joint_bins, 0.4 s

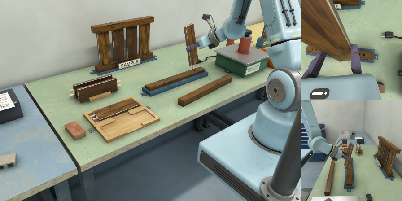R joints 20 34 -11 123 108 53 12, 587 -165 175, 81 18 -56, 24 -97 4, 62. Torso joints 536. Base. Camera -206 688 592, 67 -51 -53, -59 -81 2

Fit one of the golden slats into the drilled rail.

136 148 127 136 173 188 79 187 128 128 128 128
